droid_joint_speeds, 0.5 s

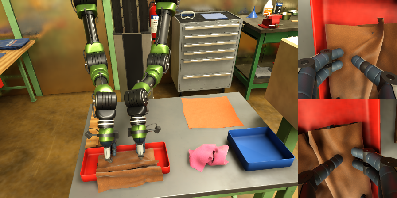R joints -18 38 56 -13 -55 -160, 729 -36 883, 0 0 -100, -100 -3 0, 14, tips 0 -17 146, 12 15 146, -12 15 146. L joints -14 32 65 -15 -60 -156, 712 86 883, 0 1 -100, 99 10 0, 14, tips 0 16 145, 12 -15 146, -12 -15 147. Torso joints 658. Base. Camera 1353 162 1560, -84 -4 -54, -3 100 -4

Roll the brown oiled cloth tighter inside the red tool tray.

[0.00, 0.09, -0.15, -0.01, 0.07, 0.01, 0.88, 0.000, 0.000, 0.000, 0.000, 0.002, 0.000, 0.000, 0.000, 0.000, 0.02, 0.07, -0.12, 0.00, 0.05, 0.00, 0.89, 0.000, 0.000, 0.000, 0.000, 0.000, 0.000, 0.000, 0.000, 0.000, 0.000, 0.000, 0.000, 0.000]
